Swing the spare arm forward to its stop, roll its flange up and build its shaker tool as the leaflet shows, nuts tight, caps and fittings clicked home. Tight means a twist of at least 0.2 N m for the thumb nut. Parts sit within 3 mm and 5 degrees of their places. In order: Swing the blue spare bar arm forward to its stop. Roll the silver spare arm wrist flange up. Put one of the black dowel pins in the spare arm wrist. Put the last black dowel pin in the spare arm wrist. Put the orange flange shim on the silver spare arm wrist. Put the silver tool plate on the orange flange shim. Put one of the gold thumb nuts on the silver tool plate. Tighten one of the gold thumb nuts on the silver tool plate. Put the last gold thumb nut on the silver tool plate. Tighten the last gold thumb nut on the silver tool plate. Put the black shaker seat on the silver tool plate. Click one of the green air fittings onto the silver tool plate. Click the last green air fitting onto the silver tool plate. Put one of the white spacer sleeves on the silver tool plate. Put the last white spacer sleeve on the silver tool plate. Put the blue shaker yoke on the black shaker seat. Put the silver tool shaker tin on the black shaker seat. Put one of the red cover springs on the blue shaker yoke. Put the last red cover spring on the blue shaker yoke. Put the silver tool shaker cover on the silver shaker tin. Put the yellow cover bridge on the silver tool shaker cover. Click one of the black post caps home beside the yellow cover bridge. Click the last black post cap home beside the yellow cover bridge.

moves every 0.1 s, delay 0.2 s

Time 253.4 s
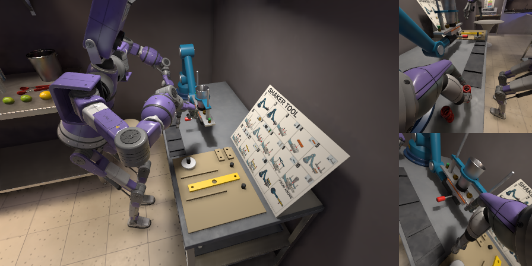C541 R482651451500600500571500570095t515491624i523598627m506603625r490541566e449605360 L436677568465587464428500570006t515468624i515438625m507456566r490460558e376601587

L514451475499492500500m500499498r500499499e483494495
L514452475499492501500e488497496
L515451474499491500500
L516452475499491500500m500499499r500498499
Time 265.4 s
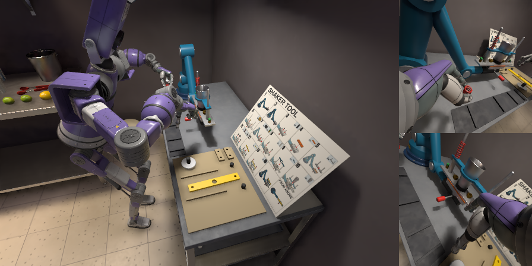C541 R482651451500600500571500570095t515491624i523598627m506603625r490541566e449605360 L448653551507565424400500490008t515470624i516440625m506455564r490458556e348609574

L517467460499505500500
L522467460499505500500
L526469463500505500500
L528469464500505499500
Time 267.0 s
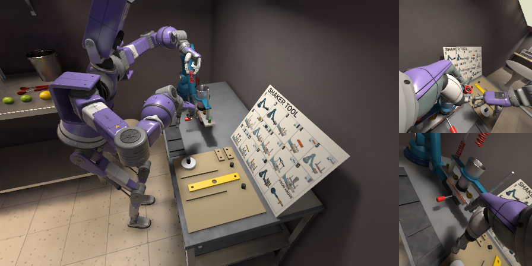C541 R482651451500600500571500570095t515491624i523598627m506603625r490541566e449604360 L494603486483564425402499521008t515470624i516440625m506455563r490457555e428592581

L536486464500504499500
L528496472500503500500
L519505481500502500500
L509507493
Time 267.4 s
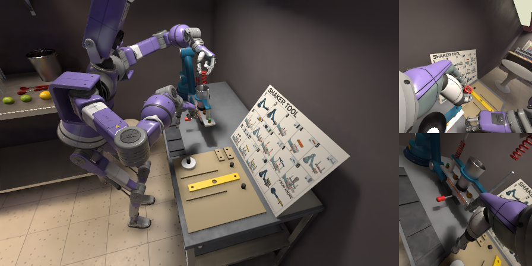C541 R482651451500600500571500570095t515491624i523598627m506603625r490541566e449604360 L508598470478564427404499527008t515470624i516440625m506455563r490457555e447590567

hold
hold
L500500500
hold
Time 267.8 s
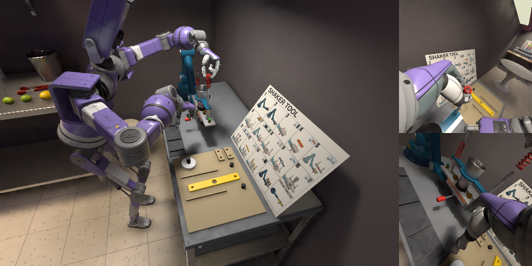C541 R482651451500600500571500570095t515491624i523598627m506603625r490541566e449604360 L510600469478564427404499528008t515470624i516440625m506455563r490457555e449590565

L501502500499500502500
L501503500498500503500
L501505499499500503500
L500505499
L500506500
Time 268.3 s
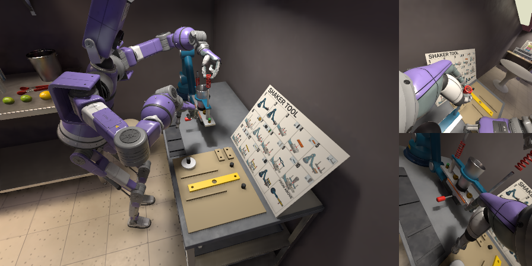C541 R482651451500600500571500570095t515491624i523598627m506603625r490541566e449604360 L511601468476563426404497528008t515470624i516440625m506455563r490457555e449591565

L500506501
L500506500
L500506500t502488497e499499501
L500506500
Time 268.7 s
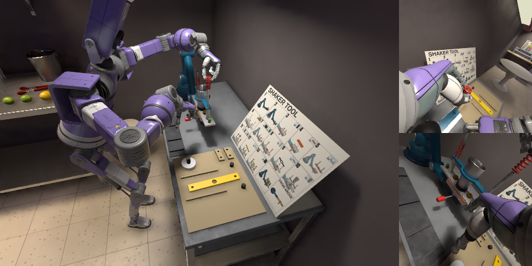C541 R482651451500600500571500570095t515491624i523598627m506603625r490541566e449604360 L511603468476563426404496528008t515470624i516440625m506455563r490457555e449592565

L500504500
L500503500
hold
hold
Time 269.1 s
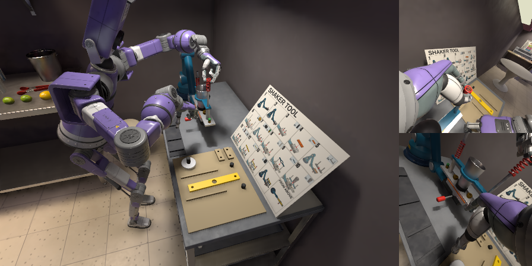C541 R482651451500600500571500570095t515491624i523598627m506603625r490541566e449605360 L511605468476563426404496528008t515470624i516440625m506455563r490457555e449592565

hold
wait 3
L500515500
L500529500
L500537500
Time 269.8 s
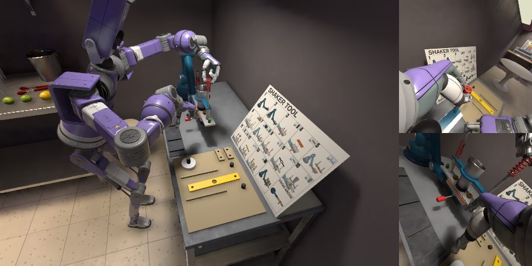C541 R482651451500600500571500570095t515491624i523598627m506603625r490541566e449605360 L511608468476563426404496528008t515470624i516440625m506455563r490457555e449593565

L500536500
L500530500e498511502
L500523500e499507501
L500516500e499505501
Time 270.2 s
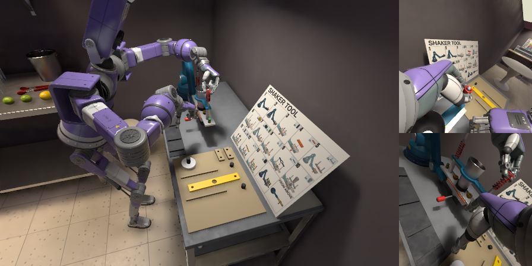C541 R482651451500600500571500570095t515491624i523598627m506603625r490541566e449605360 L511623468476563426404496528008t516470624i516440625m506455563r490457555e448600566

L500512500
L500506500
hold
hold
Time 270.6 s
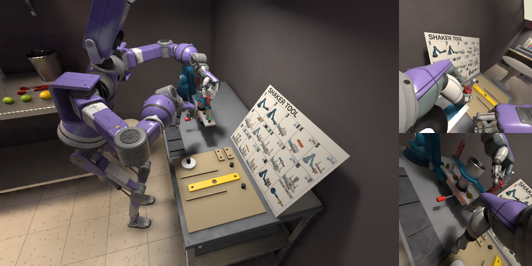C541 R482651451500600500571500570095t515491624i523598627m506603625r490541566e449605360 L511628468476563426404496528008t516470624i516440625m506455563r490457555e448602566

hold
Lt501491498i501508498
Lt500497499i500503499
Lt500501500i500499500
Li500499500
Lt500502500i500498500
Lt500502500i500498500
Lt500506500i500493500m500500502r500501502
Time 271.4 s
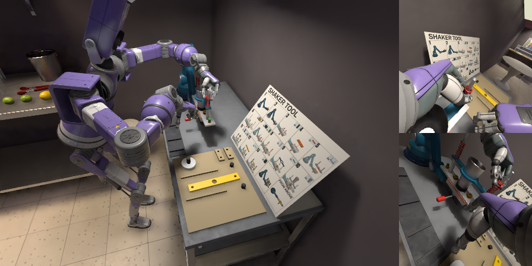C541 R482651451500600500571500570095t515491624i523598627m506603625r490541566e449605360 L510628468476563426404496528011t516472624i516438626m506455563r490457555e448602566

Lt500508500i500491500r500501505
Lt500505500m500501507r500501505
Li499496500m500500506r500501505
Lm500500506r500501505
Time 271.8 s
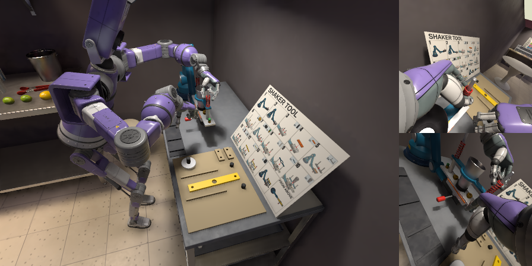C541 R482651451500600500571500570095t515491624i523598627m506603625r490541566e449605360 L510628468476563426404496528022t515479624i516429626m506456565r490458559e448602566

Lm500500505r500501505
Lm500501504r500501504
hold
hold
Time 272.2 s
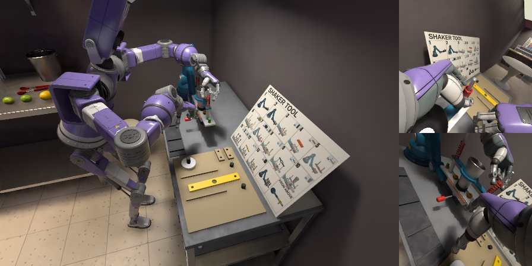C541 R482651451500600500571500570095t515491624i523598627m506603625r490541566e449605360 L510628468476563426404496528022t515479624i515428626m506457573r490460566e448602566

Rm500499500 Lm500500501
Ri498505498m500485499
Rt500498500i495506498m499460487
Rt500497499i493507497m500446464
Rm501457453
Rm502480463
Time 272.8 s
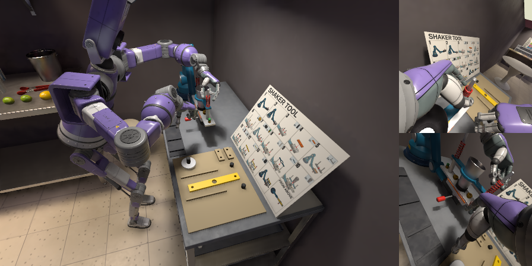C541 R482651451500600500571500570083t515490624i520601626m505575619r490541566e449605360 L510628468476563426404496528022t515479624i515428626m506457574r490460566e448602566

Ri499504499m501495482
Rm500499494
hold
hold
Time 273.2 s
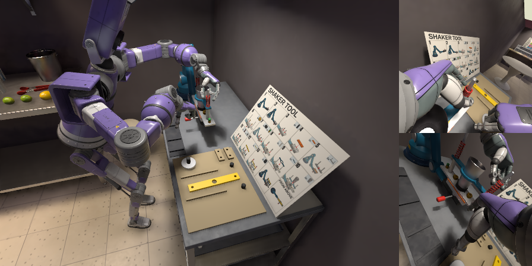C541 R482651451500600500571500570071t515488623i516603625m506544576r490541566e449605360 L510628468476563426404496528022t515479624i515428626m506457574r490460566e448602566

hold
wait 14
R501507488t500509502i500490502 L504489511504497500500
R502515476t500515502i500485502 L507478523509493500500
R502521467t499515501i499484501 L504474532513491500500
